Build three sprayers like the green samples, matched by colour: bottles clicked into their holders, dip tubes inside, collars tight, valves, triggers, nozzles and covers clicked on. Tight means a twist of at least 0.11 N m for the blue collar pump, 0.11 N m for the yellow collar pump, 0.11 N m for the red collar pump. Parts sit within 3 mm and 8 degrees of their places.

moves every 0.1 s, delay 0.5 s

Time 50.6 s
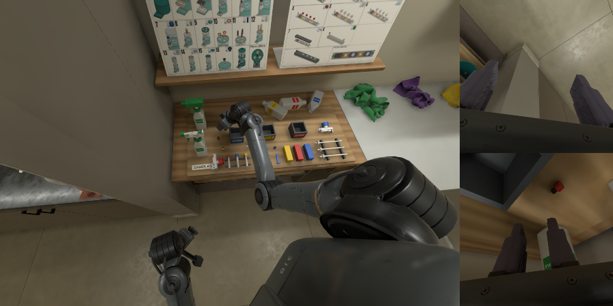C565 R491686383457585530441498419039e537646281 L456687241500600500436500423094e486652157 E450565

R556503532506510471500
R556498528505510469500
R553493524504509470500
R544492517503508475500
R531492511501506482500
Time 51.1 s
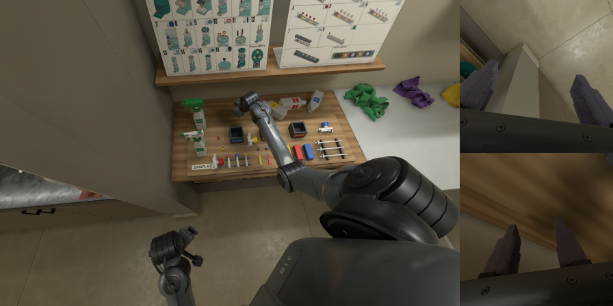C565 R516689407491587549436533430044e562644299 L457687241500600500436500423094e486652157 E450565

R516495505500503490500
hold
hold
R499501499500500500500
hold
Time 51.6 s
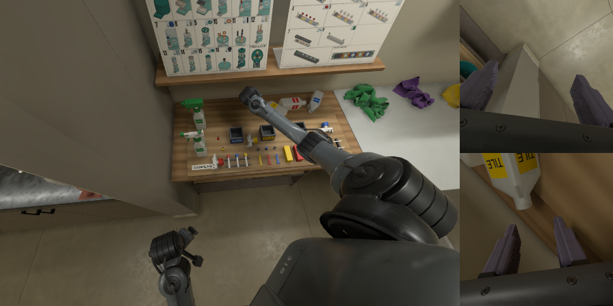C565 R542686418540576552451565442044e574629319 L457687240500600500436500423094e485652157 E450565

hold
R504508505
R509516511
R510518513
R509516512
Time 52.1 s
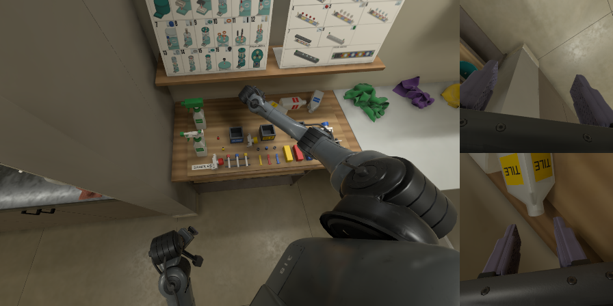C565 R543685419543574552453567443044e574628320 L456687241500600500436500423094e485652157 E450565

R508515510
R507513508
R506510507
R505508505
hold
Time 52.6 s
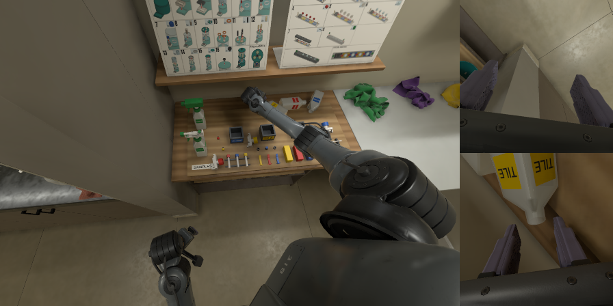C565 R547693424543574552453567443044e570627321 L456687241500600500436500423094e485652157 E450565

hold
R500500500
R500500501500500500460
R500500501500500500460
R500500500500500500460
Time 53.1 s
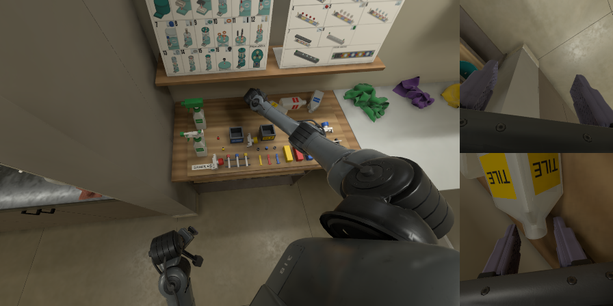C565 R550698427542574552453567443044e566626323 L456687241500600500436500423094e485652157 E450565

R500500499500500500461
hold
hold
hold
hold
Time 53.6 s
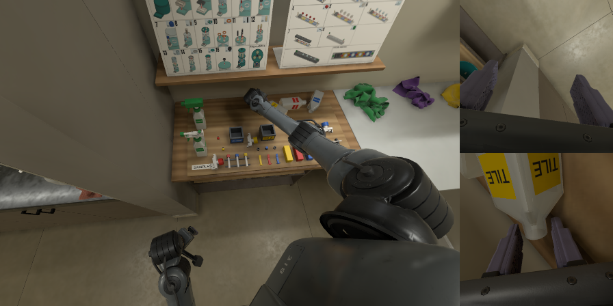C565 R550698427542574552453567443026e565626323 L456687241500600500436500423094e485652157 E450565

R500488500
R501476498
R504470489503499499500
R506468477506498498500
R508464467508496499500
R508460462509494502500
R504461464511490509500e556503463
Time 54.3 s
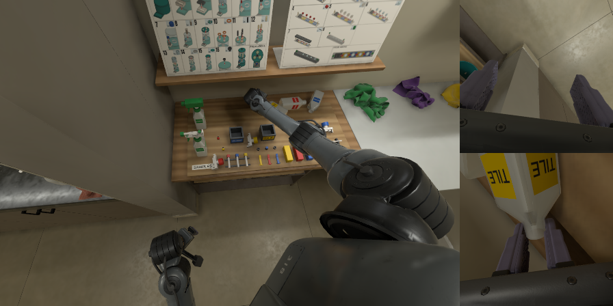C565 R550694427542574552453567443024e569626322 L456687240500600500436500423094e485652157 E450565

R498463467514486517500e548510448
R495463466515485524500
R496462467515486529500e512531413
R499464469513487530500e501526417
R500468469510487530500e502513434
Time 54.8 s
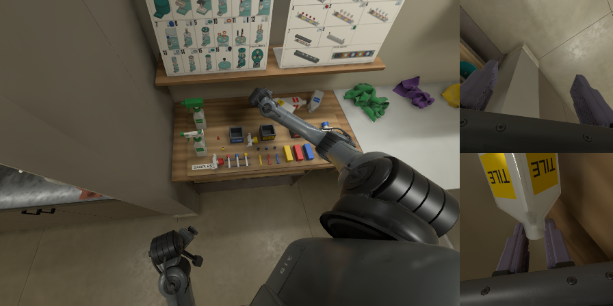C565 R553674412536567565456573448024e598628309 L457687241500600500436500423094e486652157 E450565

R498474470507486532500e507502450
R496479469503484534500
R493485471499482534500
R492492476496481534500
R491499482495481531500
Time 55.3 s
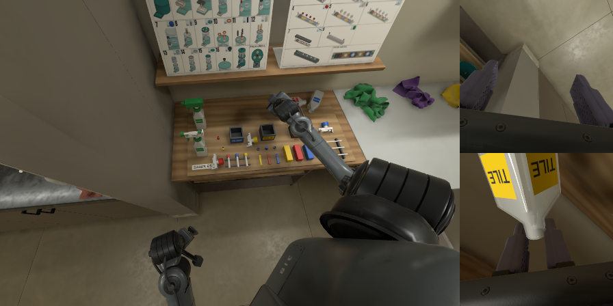C565 R551654394486553584436559452024e606640270 L456687240500600500436500423094e486652157 E450565

R490506488495481526500
R492507494497485518500
hold
hold
R500501500500500500500
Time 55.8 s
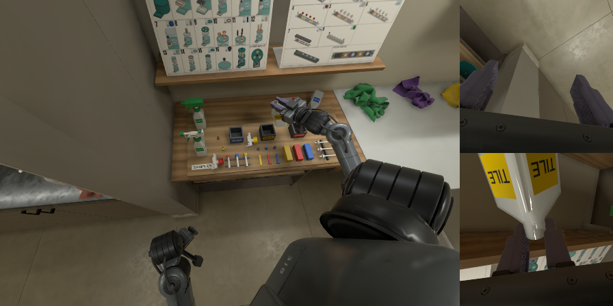C565 R548649374436528572429516431024e610641252 L456691235500600500435500424094e485656151 E450565

hold
hold
R500504500
R500509500499501500500
R500511501499502500500
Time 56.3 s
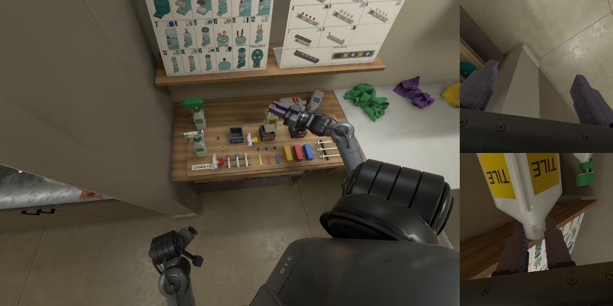C565 R546648377420515559441500420025e611637262 L456687240500600500436500423094e485652157 E450565

R499509501
R496505502
R495502504
R497500504
R499500501
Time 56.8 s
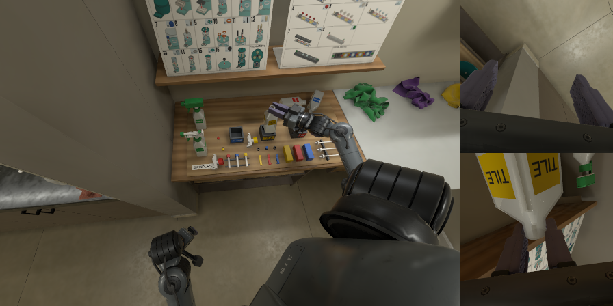C565 R546654371421515559440499420025e610641255 L456691235500600500435500424094e485656151 E450565

R500504500
R500507499
R500505499
hold
hold
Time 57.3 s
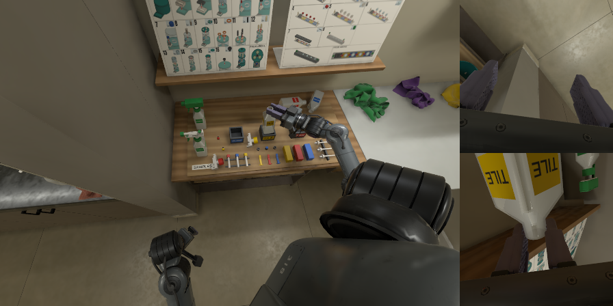C565 R544656373421516560439499421025e609642257 L456691235500600500435500424094e485656151 E450565

hold
R505502497503500503500
R509504494505500506500
R511505491505500507500
R510505492505500506500
